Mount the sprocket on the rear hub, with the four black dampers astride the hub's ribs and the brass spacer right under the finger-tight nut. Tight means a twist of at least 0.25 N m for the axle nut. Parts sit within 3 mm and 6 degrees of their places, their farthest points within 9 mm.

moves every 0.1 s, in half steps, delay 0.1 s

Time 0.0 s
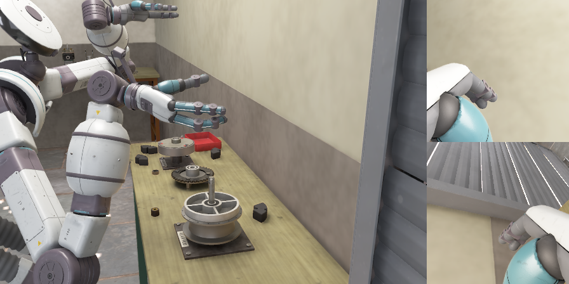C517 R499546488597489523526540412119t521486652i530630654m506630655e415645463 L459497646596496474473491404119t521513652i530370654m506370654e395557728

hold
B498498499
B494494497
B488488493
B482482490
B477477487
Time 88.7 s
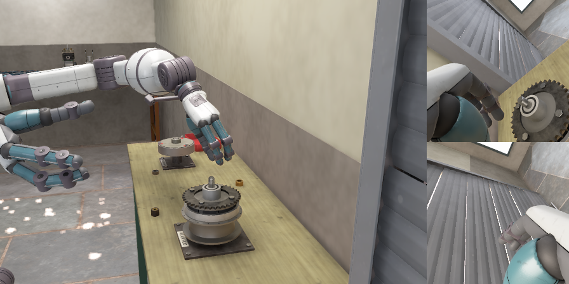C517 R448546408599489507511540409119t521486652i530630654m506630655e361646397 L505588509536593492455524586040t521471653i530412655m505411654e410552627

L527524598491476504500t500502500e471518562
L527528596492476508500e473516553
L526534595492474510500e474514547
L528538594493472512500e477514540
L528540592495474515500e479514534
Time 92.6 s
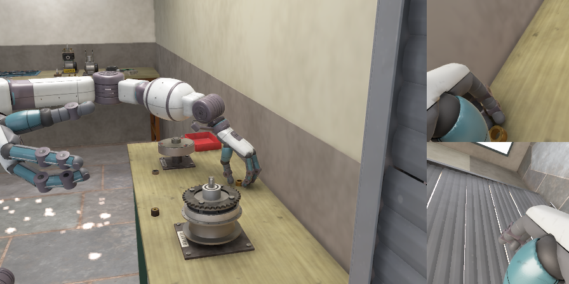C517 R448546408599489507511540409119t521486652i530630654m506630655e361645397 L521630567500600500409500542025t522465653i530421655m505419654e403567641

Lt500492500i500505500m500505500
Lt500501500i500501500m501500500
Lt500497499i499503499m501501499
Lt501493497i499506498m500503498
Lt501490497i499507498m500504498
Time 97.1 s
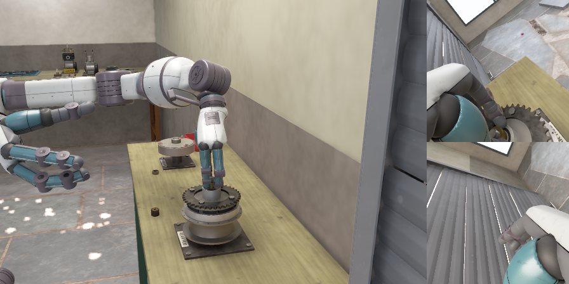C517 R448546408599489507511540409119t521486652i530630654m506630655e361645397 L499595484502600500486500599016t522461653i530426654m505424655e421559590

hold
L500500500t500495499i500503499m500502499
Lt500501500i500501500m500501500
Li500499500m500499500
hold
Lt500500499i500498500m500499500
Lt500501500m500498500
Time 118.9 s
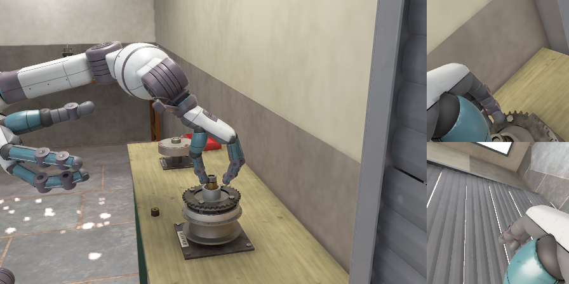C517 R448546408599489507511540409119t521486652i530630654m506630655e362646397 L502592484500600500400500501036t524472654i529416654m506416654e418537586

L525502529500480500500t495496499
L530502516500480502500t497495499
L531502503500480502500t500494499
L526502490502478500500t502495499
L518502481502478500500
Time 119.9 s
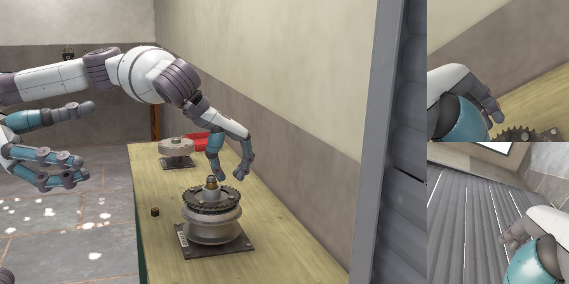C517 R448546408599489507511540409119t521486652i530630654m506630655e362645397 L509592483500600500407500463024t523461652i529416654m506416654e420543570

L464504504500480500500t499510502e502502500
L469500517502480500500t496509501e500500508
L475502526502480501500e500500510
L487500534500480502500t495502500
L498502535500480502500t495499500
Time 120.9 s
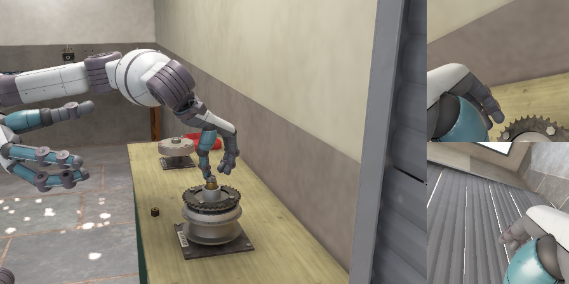C517 R448546408599489507511540409119t521486652i530630654m506630655e362645397 L506593494500600500429500429033t517469653i529416654m506416654e420544568

L520502479500480500500t505497500
L508502472500480500500t505500501e491502436
L496504466501480498500t505503501e489488435
L485502469501480498500t503506501
L471502474502480500500t501508502
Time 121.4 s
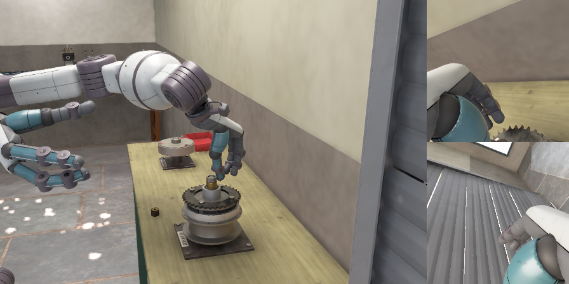C517 R448545408599489507511540409119t521486652i530630654m506630655e361645397 L508593488500600500442500418025t524461652i529416654m506416654e418543553

L458502477500480500500t497509502
L452500478500482500500t495509501
L467498489500488500500t493506500
L489498496t497501499
L500500498500500502500t499497499
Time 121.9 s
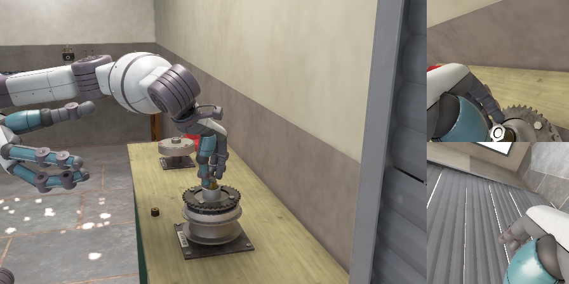C517 R448545408599489507511540409119t521486652i530630654m506630655e361645397 L499593484501600500456500410036t522472654i529416654m506416654e417544551

hold
L500500498500506500500
L500498500500528500500t500499500
L500498502500546500500e510484561
L502500501500536500500
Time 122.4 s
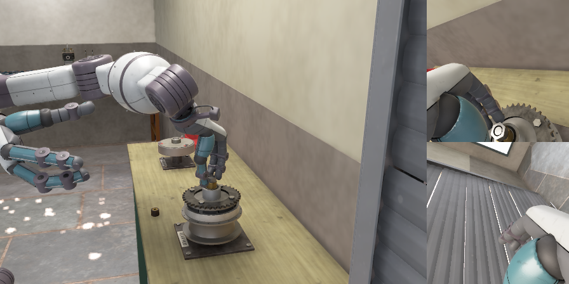C517 R448546408599489507511540409119t521486652i530630654m506630655e361646397 L499593483500600500444500417032t521469653i529416654m506416654e418543557

hold
L503498495
hold
Lt500498500i500502500m500502500
Lt500496500i500504500m500504500
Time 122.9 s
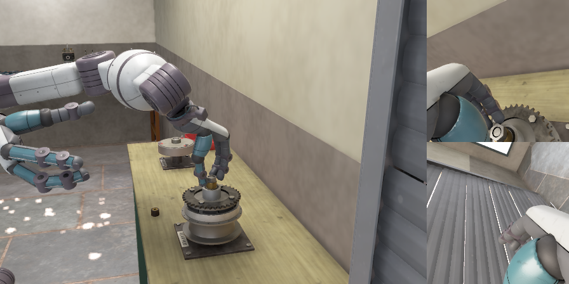C517 R448546408599489507511540409119t521486652i530630654m506630655e362646397 L499593483500600500435500424032t522468653i529416654m506416654e418542559

hold
Lt500496500i500504500m500504500
Li500504500m500504500
Lt500497500i500499500m500504500
Lt500497500m500504500
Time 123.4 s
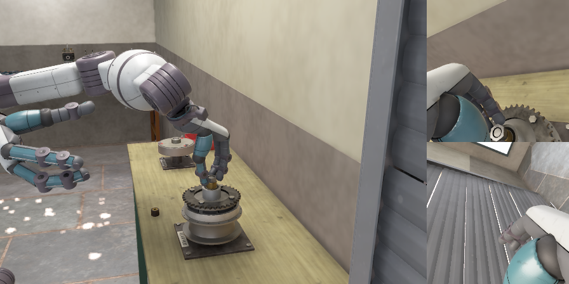C517 R448546408599489507511540409119t521486652i530630654m506630655e362646397 L499593483500600500435500424022t522463653i529420655m506422654e418542559

Lt500497501m500504501
Lt499497500m500504500
Lt499496500m500499500
Lt500499500m500501500
Lt501487496i500508498m500505498
L500500500t502477492i500515496m501510497
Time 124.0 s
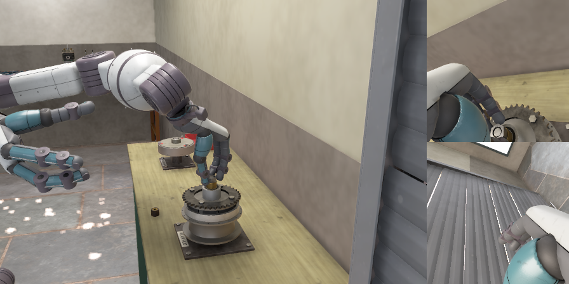C517 R448546408599489507511540409119t521486652i530630654m506630655e362646397 L499593483500600500435500424018t522460654i529419655m505425655e418542559

Lt502479493i500513496m501508497
L500500500500514500500t502477491i500515495m501507496
L502500500500542500500m500507497
L502498501498566500500t502475491i499516495m500509497e506488581
L503498503498584500500t503472489i499517494m501510496
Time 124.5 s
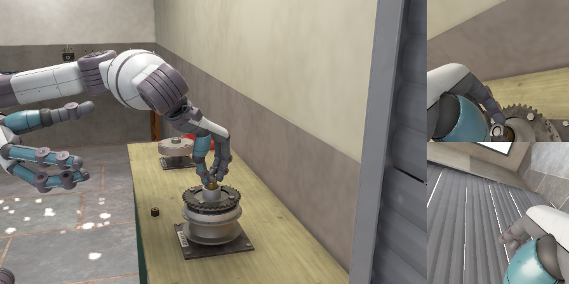C517 R448546408599489507511540409119t521486652i530630654m506630655e362646397 L499593483500600501417500444012t522457652i530422654m505427654e419541568

L503500503498592500500t504468487i499519493m502511495
L503500503498596500500t504466486i499519493e501516602
L504498501498596500500
L504498501498594500500
L504500501496588501500e497528558
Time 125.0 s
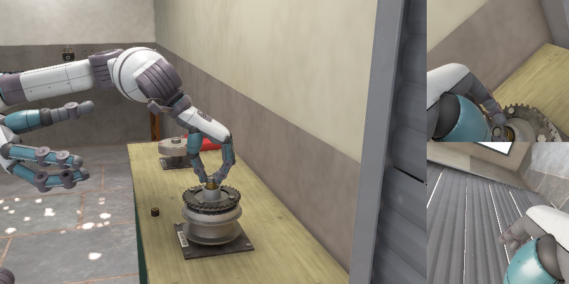C517 R448546408599489507511540409119t521486652i530630654m506630655e362646397 L499593484500600502402500518012t523457653i531423653m506428654e419546592

L506498499496582501500
L505498497496578501500
L505500497496578501500e506546501
L505498497498578500500
L503498495498576500500t498466485m500508496e508532465
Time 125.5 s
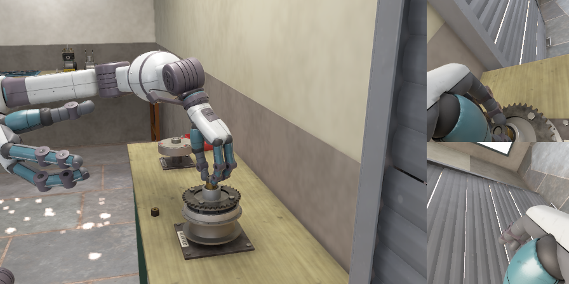C517 R448546408599489507511540409119t521486652i530630654m506630655e361646397 L500593485500600501440500580011t527457653i530423654m506430653e420556596

L503498493498572500500
L503498493498556500500t497481493i499511496m500503498
L503498493498530500500t499499500i500501500m501499500
Lt498501500i501500500m501498500
Lt497501500i501500500
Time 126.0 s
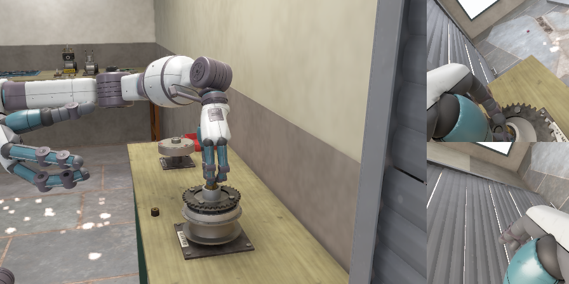C517 R448546408599489507511540409119t521486652i530630654m506630655e361645397 L500593485500600500482500598012t531459653i530421654m505431653e421560588

L499500494i500499500m500498500
Lt497499499i500498500
Lt497502499i500495500m500495500
Lt494507499i500491500m500488500
Lt491508499m500489501
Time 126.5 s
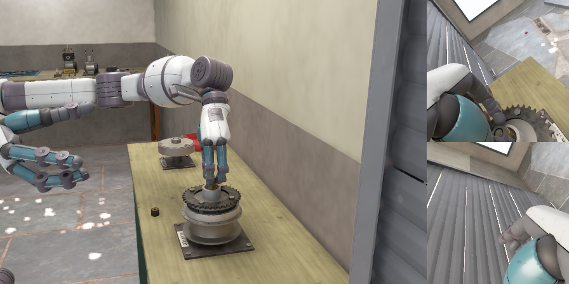C517 R448546408599489507511540409119t521486652i530630654m506630655e361645397 L500593484500600500482500598021t529463653i531418654m506426653e421560588

Lt491507499i499496500m500492501
Lt496502500m500497501
Lt500499501i500502501
hold
Li500503500
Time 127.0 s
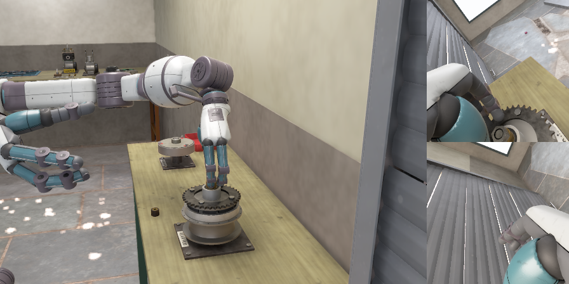C517 R448546408599489507511540409119t521486652i530630654m506630655e361645397 L500593484500600500482500598034t521469653i530413655m506416654e421560587

hold
L500500500500486500500e499488515
L500500502500456500500i500501500
L499498504500432500500
L499498504500424500500e490450543
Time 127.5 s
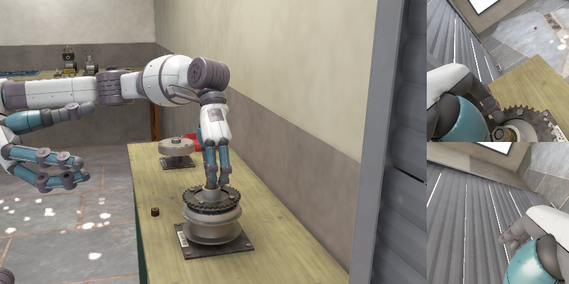C517 R448546408599489507511540409119t521486652i530630654m506630655e361646397 L500593484500600500462500592032t521468653i530416654m506416654e420556594

L499500502500424500500
L498500500500424498500e494464512
L500502500501422498500e502504491
L500502500501418498500e508524472
L500498500500412498500
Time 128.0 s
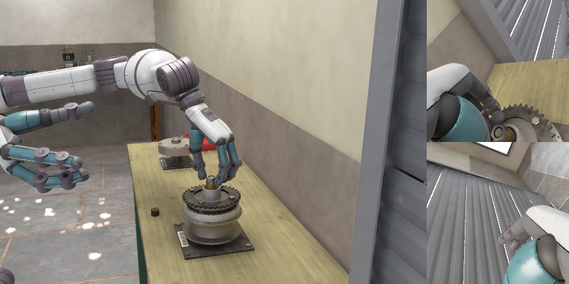C517 R448546408599489507511540409119t521486652i530630654m506630655e362645397 L500593484499600500410499545032t521468653i530416654m506416654e420551595

L498500500502404500500
L498496500504406499500e503470417
L498500499504416499500
L498500499504440499500
L495500497502472500500
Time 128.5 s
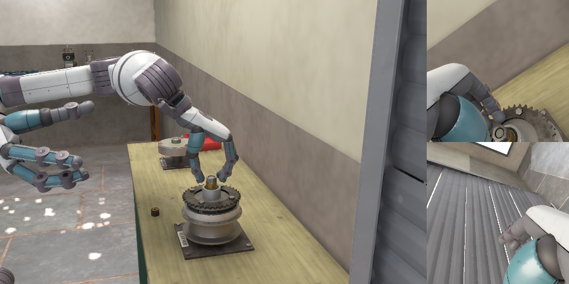C517 R448546408599489507511540409119t521486652i530630654m506630655e361645397 L500593484500600499406499466032t521468653i530416654m506416654e421548577

hold
L498500500502500500500
hold
Lt500499500i500499500
Lt500496500i500503500m500503500
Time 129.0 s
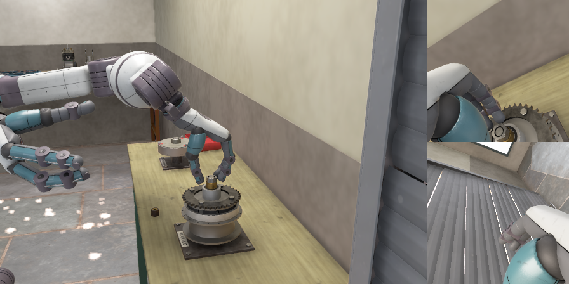C517 R448546408599489507511540409119t521486652i530630654m506630655e361645397 L499593484500600500408500460032t521468653i530416654m506416654e421547576

Lt500495500i500504500m500505500
Lt500495500
Lt500495500i500504500m500505500
Lt500495500i500504500m500505500
Lt500495500i500504500m500505500
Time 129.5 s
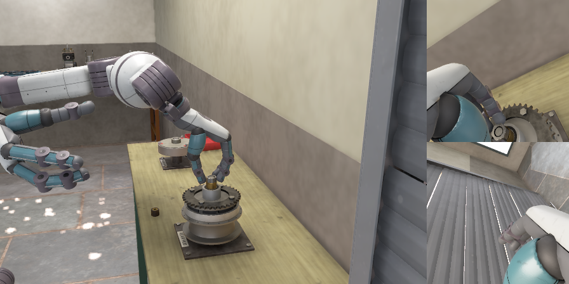C517 R448546408599489507511540409119t521486652i530630654m506630655e361645397 L499593484500600500408500460019t521461653i530421655m506423654e421547576

Lt500495500i500499500m500505500
Lt500501500m500505500
Lm500505500
Lt500501499m500505500
Lt500497499i500501500m500500499
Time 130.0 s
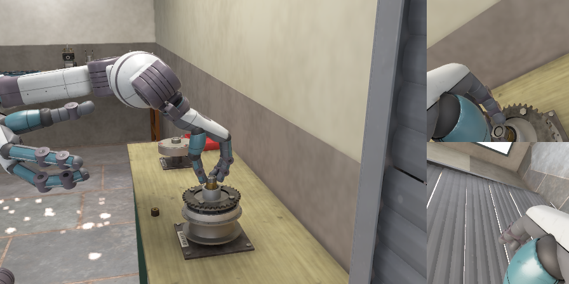C517 R448546408599489507511540409119t521486652i530630654m506630655e361645397 L499593484500600500408500460016t521461654i530420655m506430655e421547576

Lt501486496i500508498m500502498
Lt502481495i500511497m501504498
Lt502481495i499511497m501506498
L502498500500512500500t502479493i499513496m501507497e499494513
L502498500500528500500t503476491i499516494m500508496
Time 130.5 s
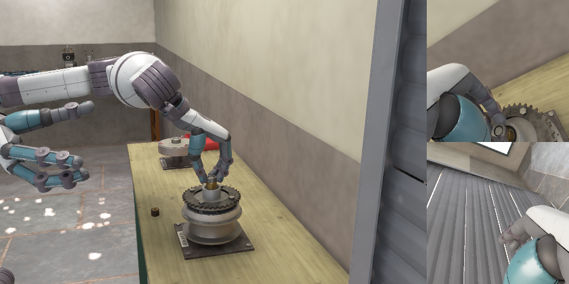C517 R448546408599489507511540409119t521486652i530630654m506630655e361645397 L499593484500600500407500463012t521458653i530421654m506431654e420547577

L502500501500544500500t503474490i500517494
L502498501498556500500t503471489i500520493m500508496
L502498500498560500500t501468487i500522492e499512556
L502500500498562500500t500466485i500524491
L502500500498564500500t498466485i500525491m501503498
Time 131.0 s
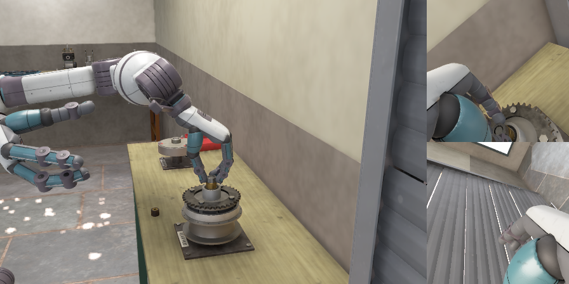C517 R448545408599489507511540409119t521486652i530630654m506630655e361645397 L499593484500600501401500516007t527456653i531421654m505436652e420550590

L504498501498562500500e497524542
L506498499498558500500
L504498499498550500500t493469486m500501499
L503498497498536500500
Lt491469486i498525490m500496503
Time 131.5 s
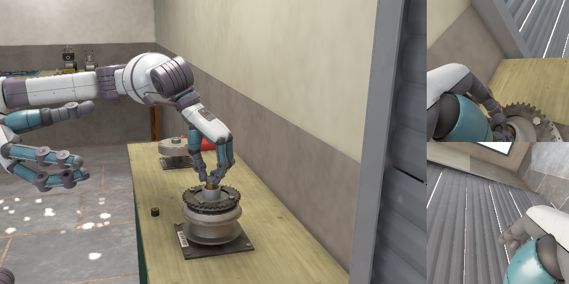C517 R448545408599489507511540409119t521486652i530630654m506630655e361645397 L499593485500600501416500554003t529455652i531421654m506441648e420556597

hold
Lm500493505
Lt494470487i500524491
Lt495485495i500512497m500497502
Lt500500499i499500500m500500499
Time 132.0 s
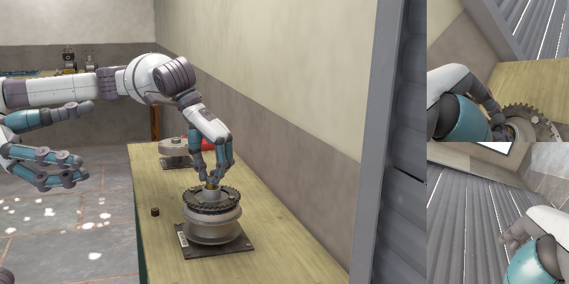C517 R448545408599489507511540409119t521486652i530630654m506630655e361645397 L499592485500600501417500555004t529455653i531421654m506441648e420556597

Lt500501500i499499500m500499500
hold
Lt499499500i500499500m500497502
Lt499500500i500498500m500496502
Lt498504500i500494500m499489503
Lt494510499i500491499m499481504
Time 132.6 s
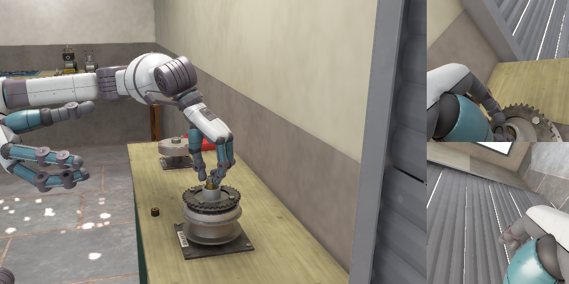C517 R448545408599489507511540409119t521486652i530630654m506630655e361645397 L499592485500600500417500555010t530459653i530417655m506440647e420556597

Lt491512499i500493500m499471506
Lt493507500i500497500m500471507
Lm500482504
Lt499499500i500502500m500499501
Lt500499500i500502500m500506500
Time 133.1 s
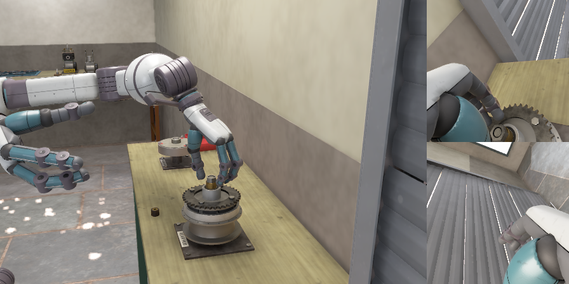C517 R448546408599489507511540409119t521486652i530630654m506630655e361645397 L499593484500600500417500556039t522469653i530411654m506409655e420556597

Li500503500m500507500
Li500503500
Li500503500
hold
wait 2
L500478500t500503500i500497500m500497500e497484503
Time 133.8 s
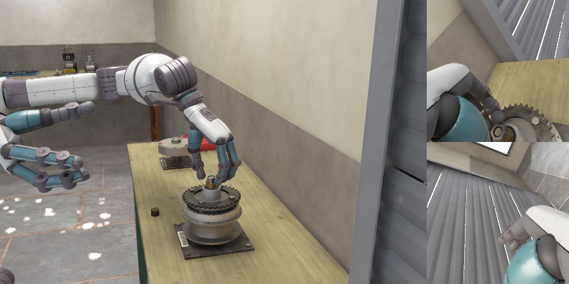C517 R448546408599489507511540409119t521486652i530630654m506630655e361645397 L499592484500600500417500556033t522469653i530416654m506416655e420556597

L497454503498500499500t500506500i500493500m500493500e497472505
L479432509493500489500t500509500i500490500m500490500e491472533
L463428517491500478500t500511500i500489500m500489500e482476566
L451436526487500470500
L447446527485500469500
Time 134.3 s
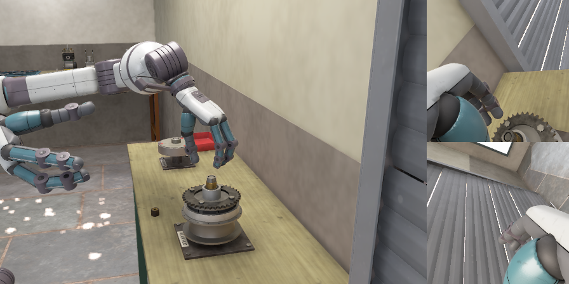C517 R448546408599489507511540409119t521486652i530630654m506630655e362646397 L495578487512599495418513555055t522479653i530404654m506404655e417550609

L448460524485502471500
L455466519488502474500
L466476514492500481500
L479484509493500487500
L491492504e494498512
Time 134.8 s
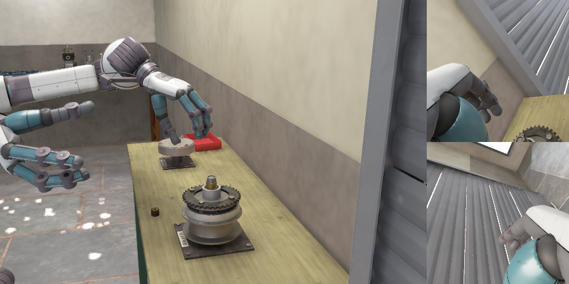C517 R448546408599489507511540409119t521486652i530630654m506630655e362646397 L484568492535592484424538553060t522482653i530402654m506402655e412552624

hold
hold
hold
hold
hold
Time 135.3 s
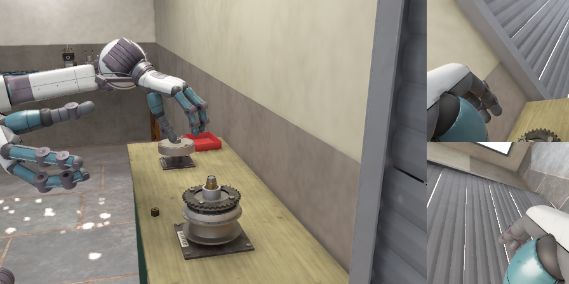C517 R448546408599489507511540409119t521486652i530630654m506630655e361645397 L483567492536592483425539552060t522482653i530402654m506402655e411551624

hold
hold
hold
hold
hold
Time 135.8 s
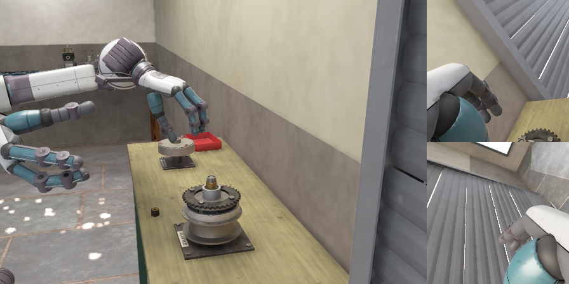C517 R448546408599489507511540409119t521486652i530630654m506630655e361645397 L483567492536592483424539552060t522482653i530402654m506402655e411551624

hold
hold
hold
hold
hold
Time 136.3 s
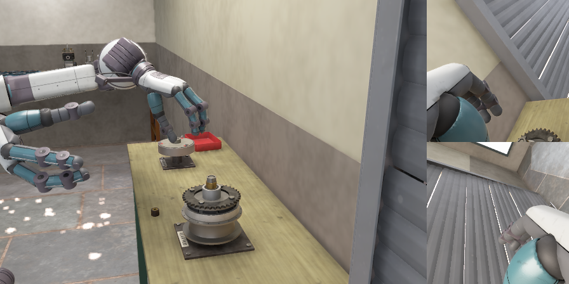C517 R448546408599489507511540409119t521486652i530630654m506630655e361645397 L483567492536592483424539552060t522482653i530402654m506402655e411551624

done
